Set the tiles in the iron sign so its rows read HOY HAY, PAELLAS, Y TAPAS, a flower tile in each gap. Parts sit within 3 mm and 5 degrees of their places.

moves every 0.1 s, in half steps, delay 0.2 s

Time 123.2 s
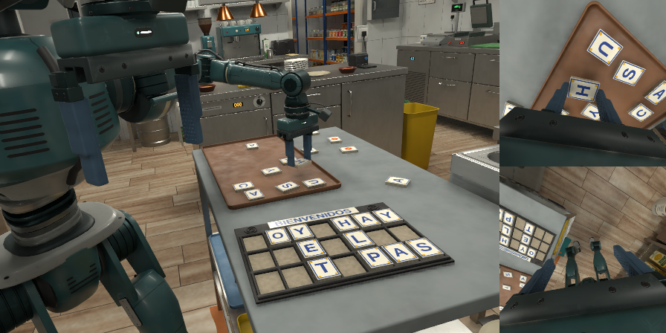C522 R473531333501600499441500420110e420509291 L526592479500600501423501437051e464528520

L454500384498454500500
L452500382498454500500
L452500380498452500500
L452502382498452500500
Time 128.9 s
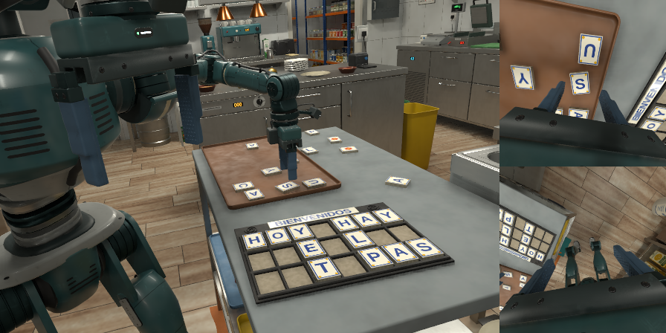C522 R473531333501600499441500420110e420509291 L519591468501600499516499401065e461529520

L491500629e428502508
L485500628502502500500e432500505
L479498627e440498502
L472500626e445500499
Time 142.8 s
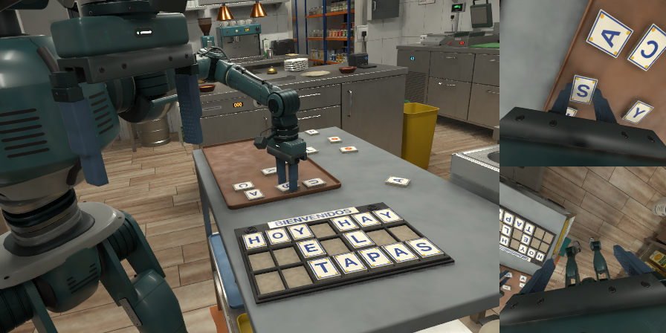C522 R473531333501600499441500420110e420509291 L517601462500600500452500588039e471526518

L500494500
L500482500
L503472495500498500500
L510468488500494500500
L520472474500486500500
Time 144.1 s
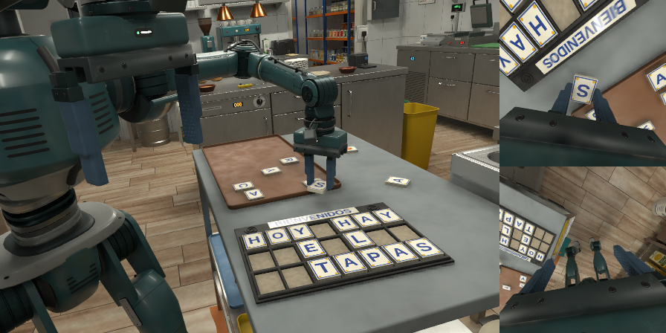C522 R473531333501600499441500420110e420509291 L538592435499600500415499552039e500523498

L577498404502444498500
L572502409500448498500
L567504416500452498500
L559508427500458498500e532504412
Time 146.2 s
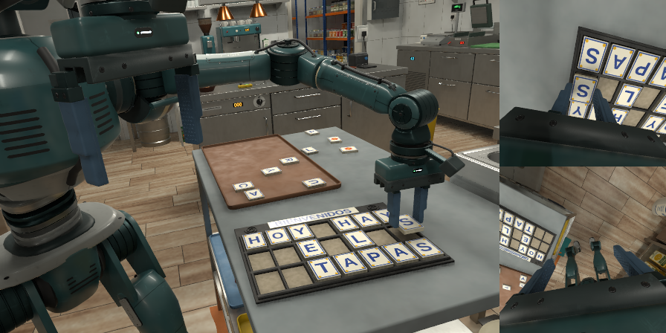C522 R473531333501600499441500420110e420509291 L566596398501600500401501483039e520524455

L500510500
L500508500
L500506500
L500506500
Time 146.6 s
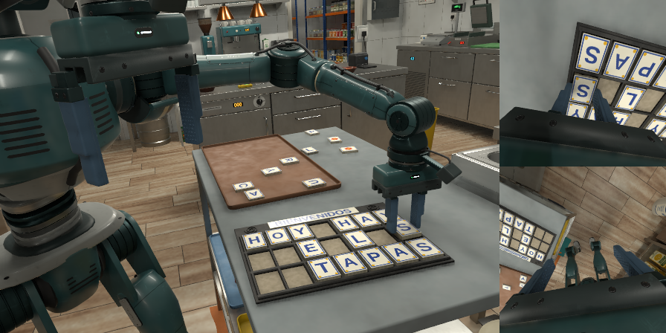C522 R473531333501600499441500420110e420509291 L566599398501600500402501482039e520525455

hold
hold
L500502500500500500525
hold
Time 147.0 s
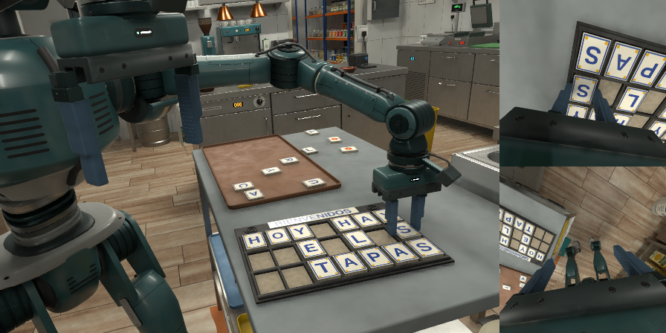C522 R473531333501600499441500420110e420509291 L566600398501600499402501482039e520525455

hold
hold
hold
hold
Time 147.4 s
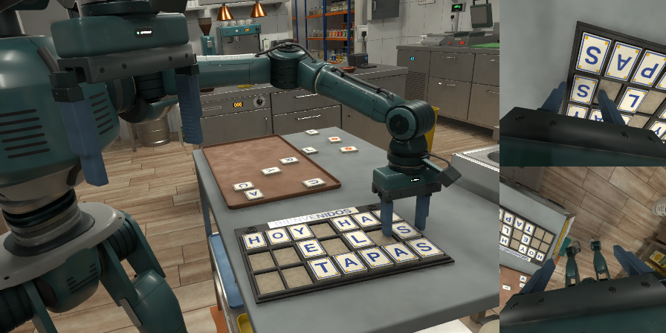C522 R473531333501600499441500420110e420509291 L566600398501600499402501482064e520525455

L500496500
L500488500
L500478502
L503472508500504500500
L507470519500508500500
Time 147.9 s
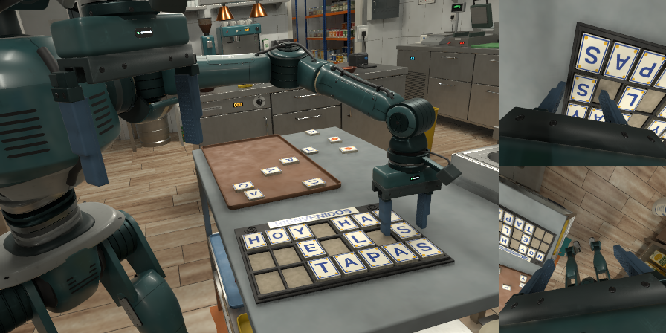C522 R473531333501600499441500420110e420509291 L566598398501600499402501482064e520524456

L514474536500514502500
L519480554500522502500
L524486573500528500500e491492542
L529492586500534500500e489494546
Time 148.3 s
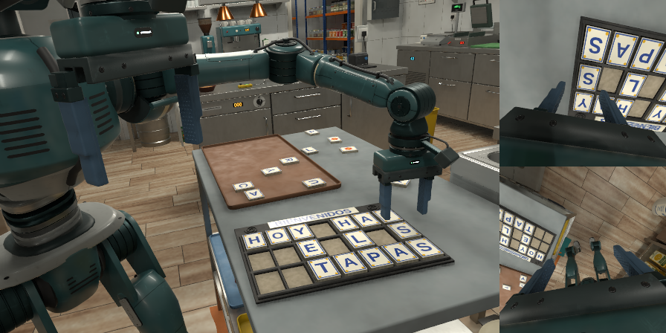C522 R473531333501600499441500420110e420509291 L569592407500600499400500495064e519523461

L533498598500540500500e488500547
L536500604500542502500e487506541
L538500607500542500500e488504538
L536500606500544500500e489502530
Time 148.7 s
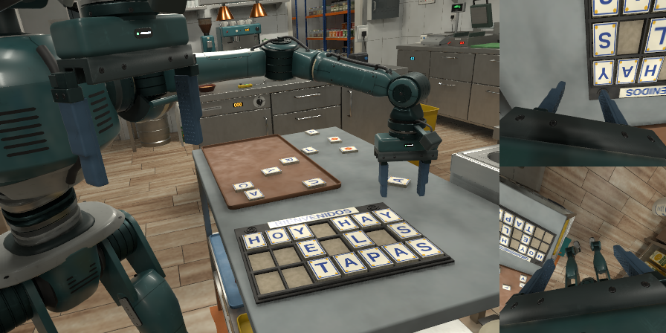C522 R473531333501600499441500420110e420509291 L575591425500600499402500520064e516523470

L533504598500542500500
L529508590502536500500
L525512575502530500500
L520514561502524500500
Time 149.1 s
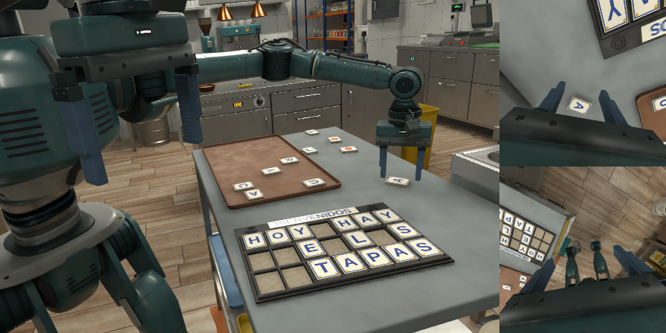C522 R473531333501600499441500420110e420509291 L582592446500600499412500547064e515524475

L515514544500518500500
L511512531500514500500
L507510517
L504508510502504500500
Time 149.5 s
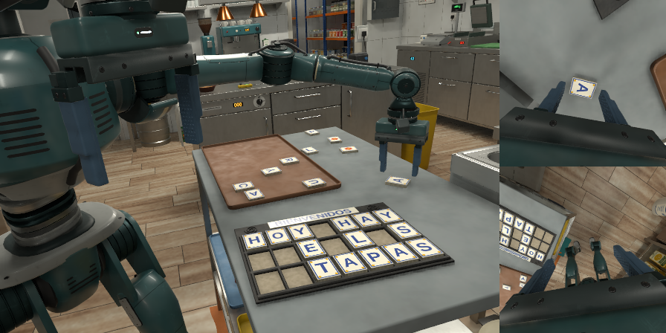C522 R473531333501600499441500420110e420509291 L586595457499600500420500560064e515526474

hold
hold
L500500500
hold
hold
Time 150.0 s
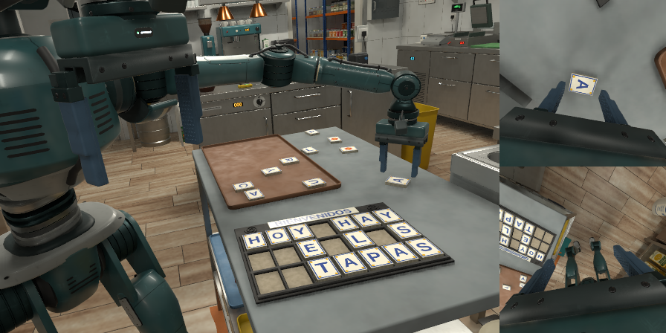C522 R473531333501600499441500420110e420509291 L586596457499600500421499561064e515527474

L500508500
L500516500498500498500
L500520498
L500518500
L500514500
L500510500
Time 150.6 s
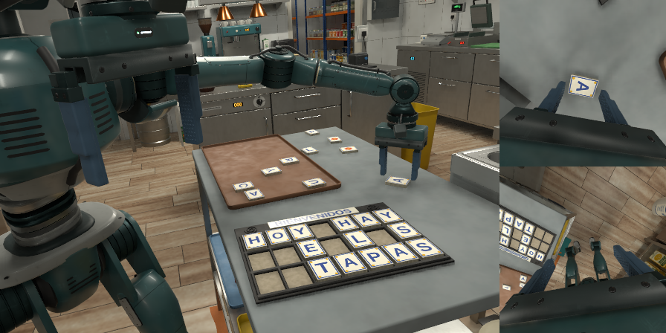C522 R473531333501600499441500420110e420509291 L586600457500600499421500561064e515528474

hold
hold
hold
L500500500500500500460
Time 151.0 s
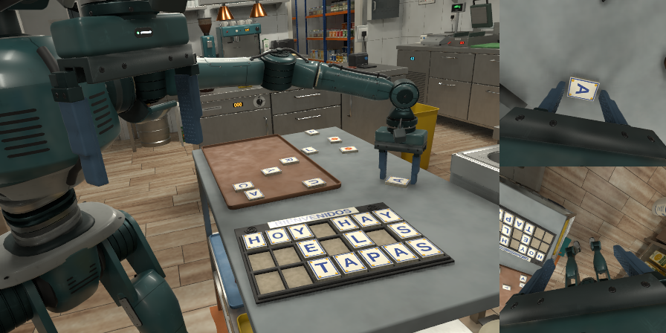C522 R473531333501600499441500420110e420509291 L586601457500600499421501561064e515529473

L500500500500500500460
L500500500500500500460
L500500500500500500490
L500494500500500500490
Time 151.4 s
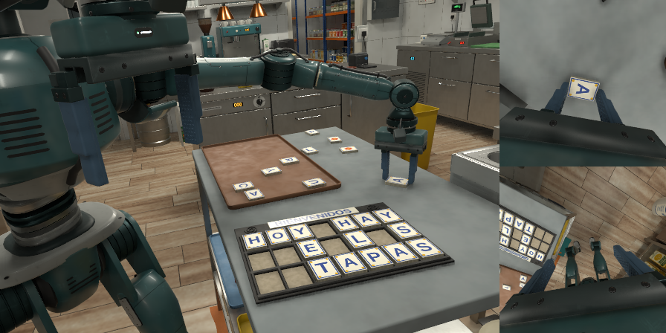C522 R473531333501600499441500420110e420509291 L586601457500600499421501561051e515529473

L500482500500500500490
L499472496500502500500
L494468487500506500500
L485468470500510500500e496478515
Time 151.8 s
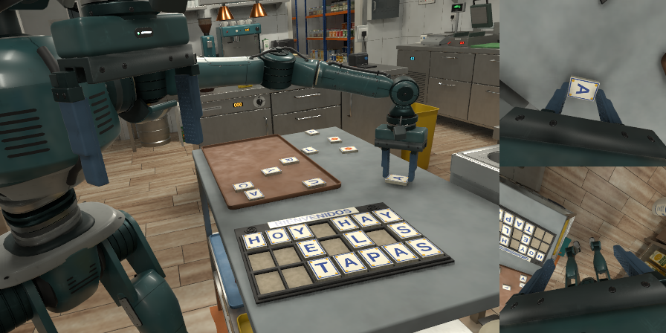C522 R473531333501600499441500420110e420509291 L586598457500600499421501561051e515527474

L476474453500516500500e494478515
L467482435500522500500e498486511
L458490418500528500500e499490506
L450496405500532500500e504494497
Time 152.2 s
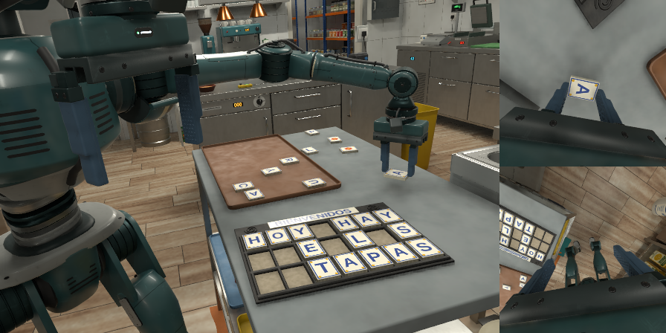C522 R473531333501600499441500420110e420509291 L581592446501600500430501572051e513524477

L446498393500536500500e506494489
L443498388498538500500e509496478
L443500388498540500500e513496469
L444502396500538500500e514496463
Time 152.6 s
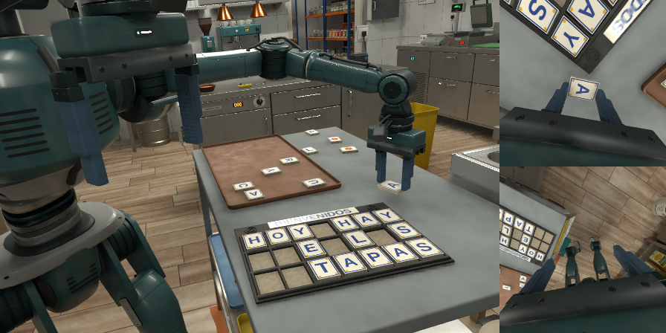C522 R473531333501600499441500420110e420509291 L570591426501600500448501586051e514522475

L449502403500534500500
L458504416498528500500
L464508431498524502500
L471510446500518500500
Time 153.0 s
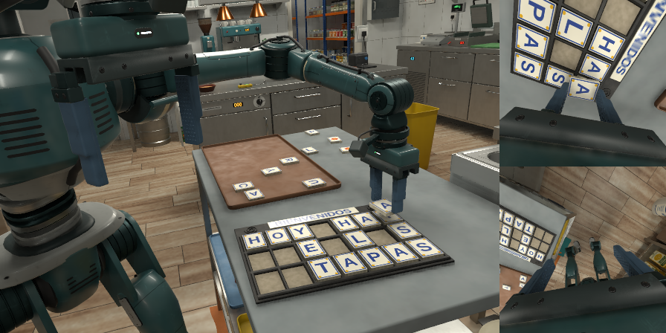C522 R473531333500600499441500420110e420509291 L560592406502600500471501596051e517522467

L479508461500514500500
L488506474500508500500
L494506487500504500500
L497504494500502500500
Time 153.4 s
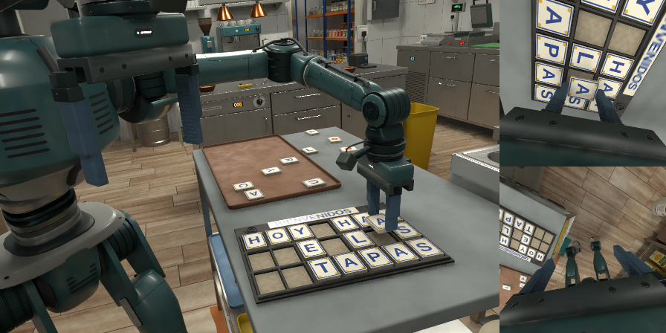C522 R473531333501600499441500420110e420509291 L555594397501600500482501598051e519523462

L498502498
hold
hold
hold
hold
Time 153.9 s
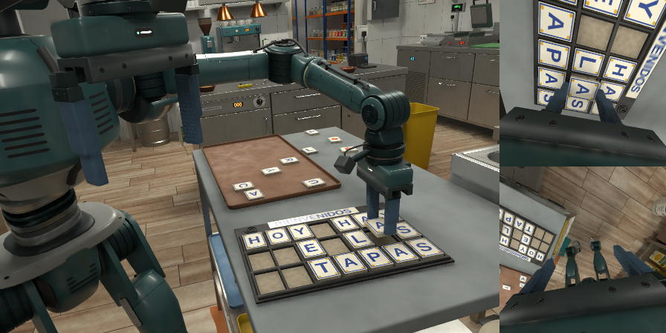C522 R473531333501600499441500420110e420509291 L554594396501600500482501598051e519523461

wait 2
L502508498
L504514497498500500500
L504516497
L504512499
L502510500
L500508500
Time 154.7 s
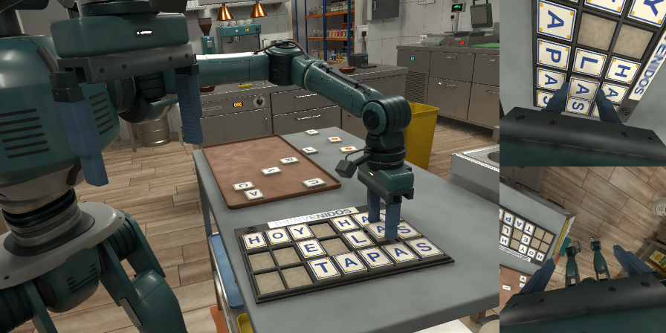C522 R473531333501600499441500420110e420509291 L555597396501600499482501598051e519525461

L498506500
L500504500
L500502500
hold
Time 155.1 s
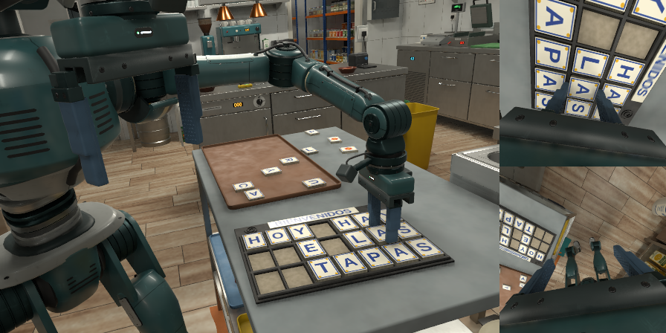C522 R473531333501600499441500420110e420509291 L555599396501600499482501598051e519525460

hold
L500500500500500500515
L500500500500500500513
hold
hold
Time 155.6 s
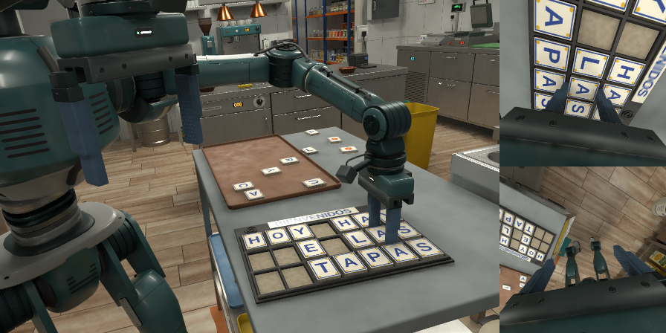C522 R473531333501600499441500420110e420509291 L555599396501600499482501598058e519525460

L500494500e502490498
L500486500
L501476504500498500500
L501472516500494500500
